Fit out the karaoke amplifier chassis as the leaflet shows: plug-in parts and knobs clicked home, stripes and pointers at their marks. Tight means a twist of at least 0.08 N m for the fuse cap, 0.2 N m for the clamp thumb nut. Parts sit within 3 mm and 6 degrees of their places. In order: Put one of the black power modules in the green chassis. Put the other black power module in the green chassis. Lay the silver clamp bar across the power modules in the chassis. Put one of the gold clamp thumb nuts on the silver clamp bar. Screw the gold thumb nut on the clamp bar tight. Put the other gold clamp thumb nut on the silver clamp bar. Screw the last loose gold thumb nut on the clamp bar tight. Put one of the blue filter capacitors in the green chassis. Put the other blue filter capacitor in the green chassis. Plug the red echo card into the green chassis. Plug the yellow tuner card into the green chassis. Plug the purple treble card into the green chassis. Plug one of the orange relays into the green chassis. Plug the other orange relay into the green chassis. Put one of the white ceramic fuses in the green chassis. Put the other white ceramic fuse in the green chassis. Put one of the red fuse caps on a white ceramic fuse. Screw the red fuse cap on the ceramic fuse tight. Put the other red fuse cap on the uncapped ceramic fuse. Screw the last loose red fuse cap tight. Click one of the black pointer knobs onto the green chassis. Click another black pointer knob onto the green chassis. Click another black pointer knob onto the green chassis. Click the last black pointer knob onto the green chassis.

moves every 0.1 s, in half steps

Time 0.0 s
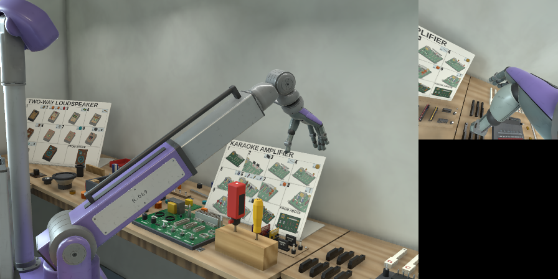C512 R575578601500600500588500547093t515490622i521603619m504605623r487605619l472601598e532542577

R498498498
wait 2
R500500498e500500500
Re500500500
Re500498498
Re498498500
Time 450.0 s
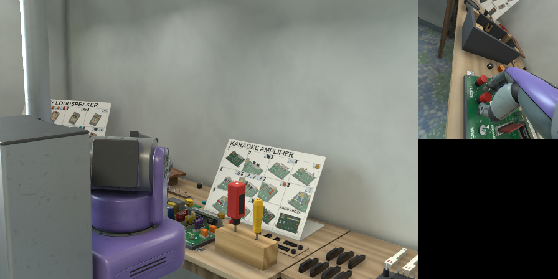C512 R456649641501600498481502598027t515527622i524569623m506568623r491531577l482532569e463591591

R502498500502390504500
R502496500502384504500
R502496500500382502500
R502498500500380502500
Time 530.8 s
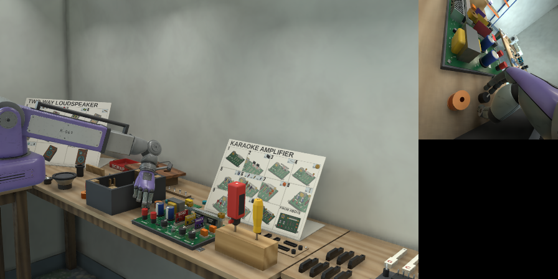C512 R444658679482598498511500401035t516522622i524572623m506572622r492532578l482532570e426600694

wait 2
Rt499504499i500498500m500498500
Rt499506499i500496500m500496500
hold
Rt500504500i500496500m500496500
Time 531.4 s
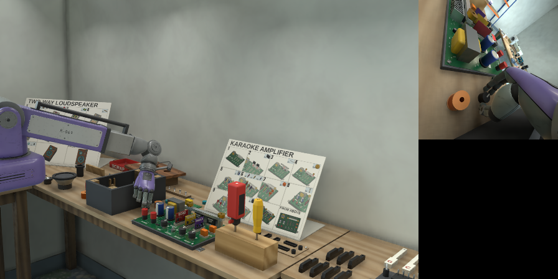C512 R444658679482598498511500401026t515527621i524569623m506569622r492532578l482532570e426600694

Rt500503500i500496500m500496500
Rt500503500i500496500m500496500
Rt500503500i500496500m500496500
Rt500503501i500496500m500496501
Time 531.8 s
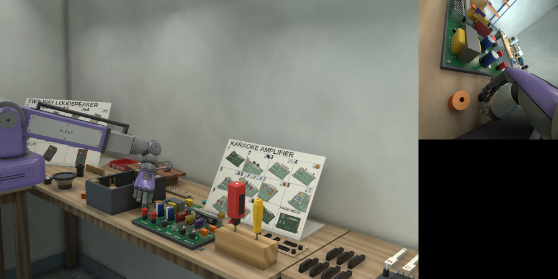C512 R444658679482598498511500401020t515530622i524565623m506564622r492532578l482532570e426600694

Rt500499500i500501500m500496500
Rm500495500
Rt501511496i499494499m500496498r500499498l501500499
Rt502521493i498489498m500493497r500499496l501499496
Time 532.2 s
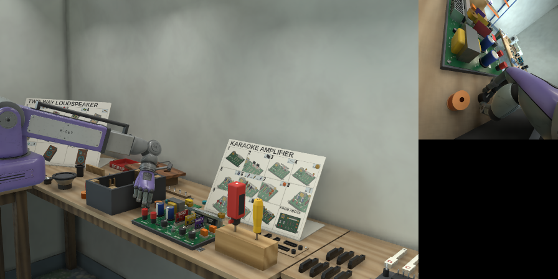C512 R444658679482598498511500401017t515530622i524564623m506561623r492531578l482532570e426600694

Rt502516496i499492499m500496498l502499496
R500496500t502516495i499492498m500494497r500499496l502499496
R500484500t502518493i499490497m499492496r500499496l502500496
R500466498t503519493i498489497r500499496l501499496
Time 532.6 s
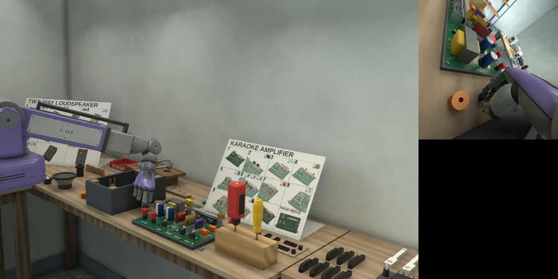C512 R444656679482598498511500401015t515532621i524564623m506561622r492530573l484531564e426599694

R500448496500490500500r500499496l501499496
R504438494500472498500r500499496l500499496
R516440489500452498500t503520492i498488497m500491496r500499496
R537448483502438498500t503522491i498486497m500490496r500499496
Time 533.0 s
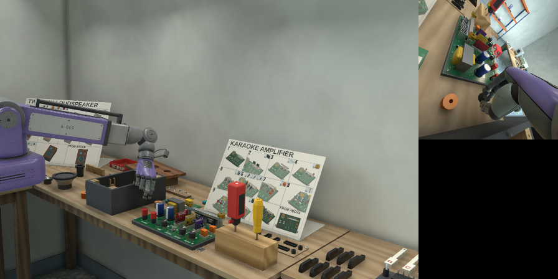C512 R447644678484599494534500406015t515532621i524564623m505561622r492529569l483530559e422590693

R559460478502434498500t503525489i498484496m500489495r500499496l500501498
R573472477500432498500i498483495m500488494r500500496
R583478471500430498500t504526489
R583484465502430496500r500500497
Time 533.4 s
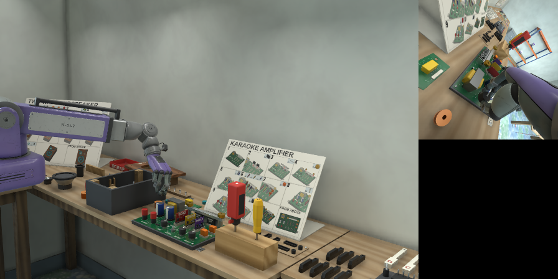C512 R462639673488599488573501432014t514533621i525563623m506560622r492529565l483531557e423584684

R580490455502430496500
R572494447502430496500
R562494434502430496500
R553496426504430496500
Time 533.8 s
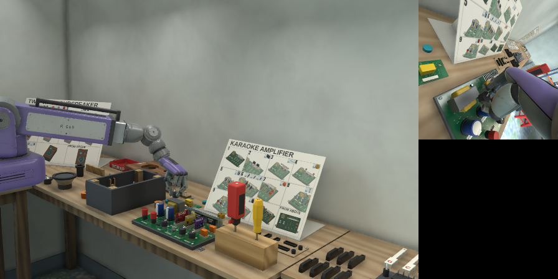C512 R475637661495599486596501473014t514532621i525563623m506560622r492528564l483531557e426583667

R545498420504430498500
R539500415502430498500
R531498413502432498500
R521498415504432498500
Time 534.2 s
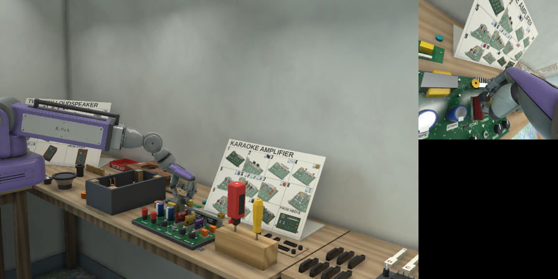C512 R483637645501599486598502522014t514532621i525563623m506560622r492528564l483531557e430582644

R511500416504430498500
R497500422504430498500t506526488m499490496r499501498l501500500
R479504429502430498500
R458506440502430500500
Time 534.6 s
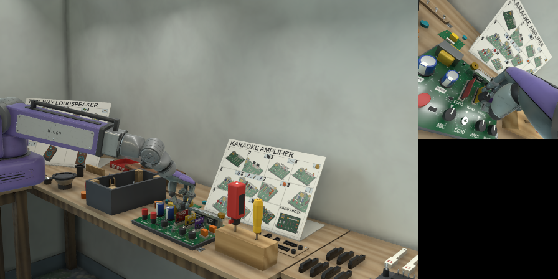C512 R481638630508599490576500565014t514533621i525563623m505560622r492529564l483531556e434583620

R452516450502432502500
R463524459502434502500i496482495l500500501
R481536469502444502500
R493542484502464504500
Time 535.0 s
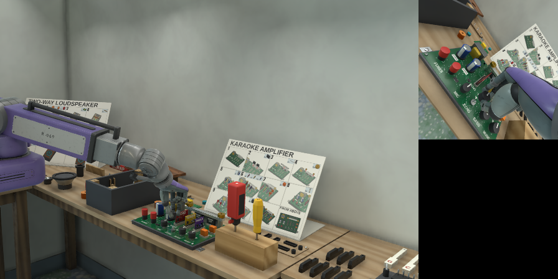C512 R475643623511599496543499590013t515534621i525564623m505560622r492529564l482531556e436587606

R496538494500484504500
R498524500500494502500
R498510502
hold
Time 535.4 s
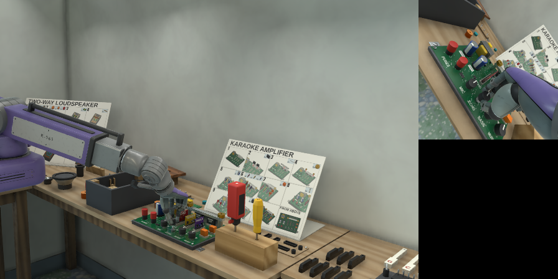C512 R474648623510599496539499592013t515534621i525564623m505560622r492529564l482531557e438592604

R500500500
R500500500
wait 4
R502500500500506502500
R502502498502512504500t504524489i495481494
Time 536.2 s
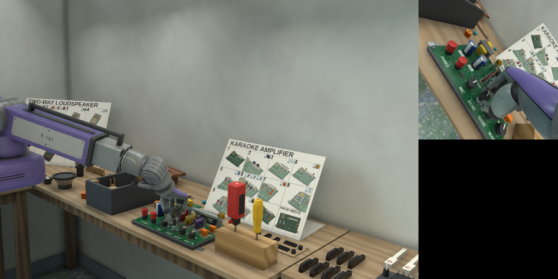C512 R475648623509600496541500591013t515534621i525564623m505560622r492529564l482531557e439592604

R502504500
R500504500
R500508500t504521491i498483495m501492496
R500510500t503516494i499486496m501494497l501500500
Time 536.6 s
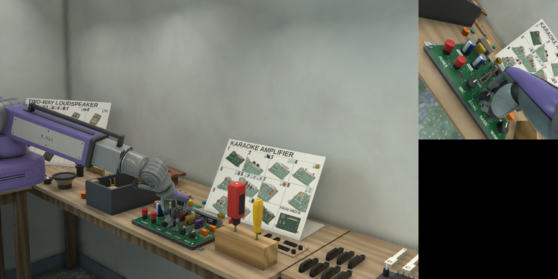C512 R475649622508600497544499590014t515533621i522564623m505560622r492529564l482531557e439593604

R500510500
R500510500t502518493i499485496
Rt502519493
R498504500t502521492i498484496m500493498
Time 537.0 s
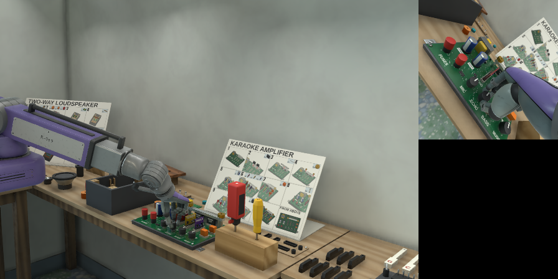C512 R475651623508600497544499590014t515533621i523564623m506560622r492529564l483531556e439594604

Rt503524491i497482495m500491497
Rt504524490i497481495m500490496
Rt504524489
R498502500
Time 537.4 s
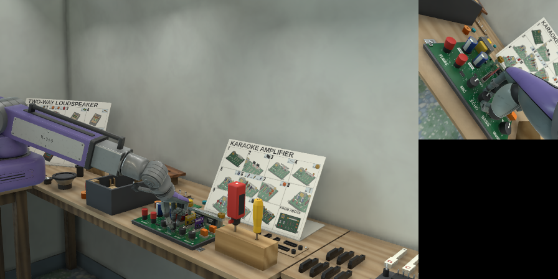C512 R475651623508600497544499590014t514533621i523563623m507560622r492529564l483531556e439594604

R498506500
R498510500
R498512498
R498514498
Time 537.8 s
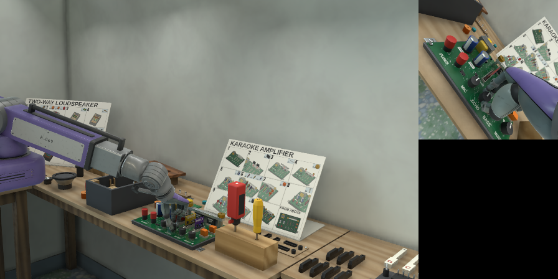C512 R475652623508600497544499590014t513533621i522563623m507560622r492529564l483531556e439595604

R498516498
R498518498
R498516498t505526489i499485496m499489495
hold
hold
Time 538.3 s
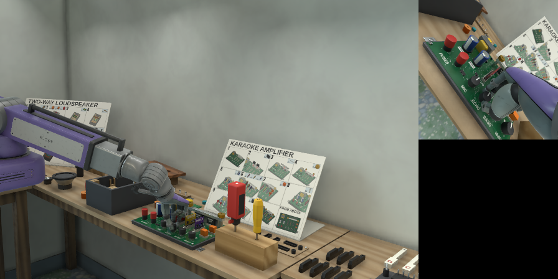C512 R475653623509600497544499590013t513533621i524563623m506559622r492529564l483531556e439596604

R498506498t503513495i499493498m500495497
R498498498t500499500i499500500m501500500r500500499l501500500
R498496498i499500500m500501500r500500501l500500501
R498494500i499500500r499500500l500500501
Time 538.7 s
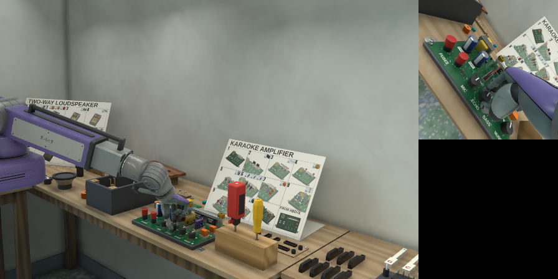C512 R475652623508600497544499590018t513531621i523565623m506562622r492529564l482531556e439595604

R498492500500500500500t500500499i499500500m500500499r499500500l500500501
R498488500t500499500r500500499l500500499
R498468500500502500500t500496500i500504500m500504500r501500500l501500500
R498442500500504502500t501492500i500507499m500508500r500500503l500501504
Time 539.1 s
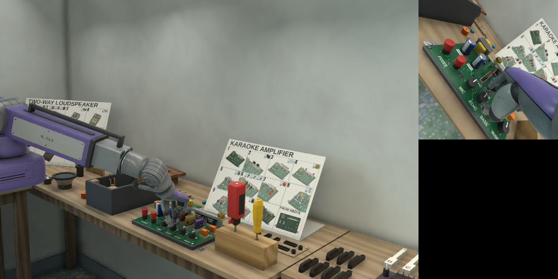C512 R475648623508600497545499589023t513529621i523568624m506565622r492529564l482531556e438593604

R496416498502508504500t502494501i501507499m500509501r500501510l500500506
R494400496502512504500i501503500m500505501l500501510
R486394492504512506500i501500500r499502509l500501507
R478394487504512506500l500502507
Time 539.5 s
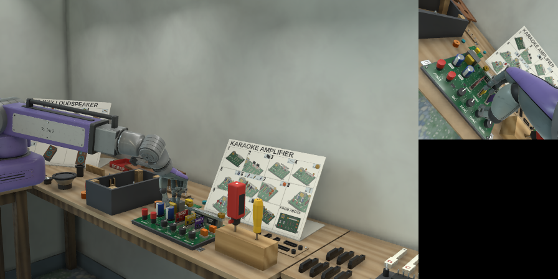C512 R473628621504600498551500586033t514524622i524572623m506572623r491530575l482532566e436577604

R465404479504514506500l500501505
R451418470504514506500r500501502
R449446470502510506500
R455474472502506504500
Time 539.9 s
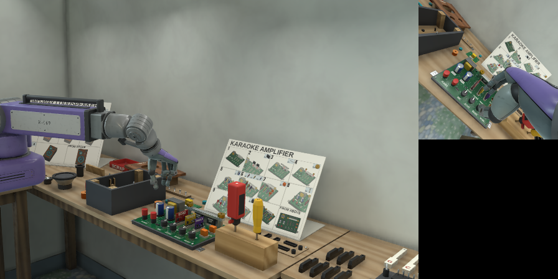C512 R465614617501600499558500582033t515524622i524572623m506572623r491531578l482532570e428564600

R473494485502504502500
R488502494
R500504500l500500501
hold
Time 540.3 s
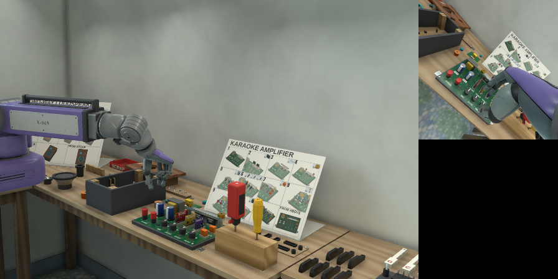C512 R461614615500600500559499581033t515524622i524572623m506572623r491532579l482532570e424564599

hold
hold
hold
hold
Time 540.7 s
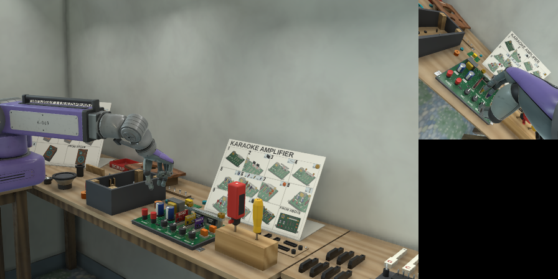C512 R462614615500600500559500581033t515524622i524572623m506572623r491532579l482532570e424564599

hold
hold
hold
hold
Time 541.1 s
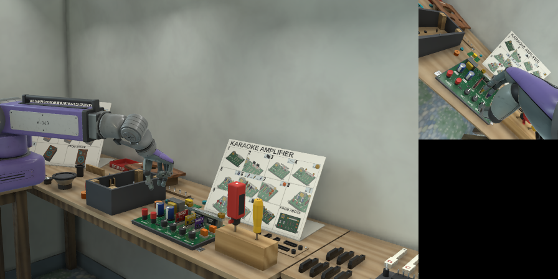C512 R462614615500600500559500581033t515524622i524572623m506572623r491532579l482532570e424564599

done
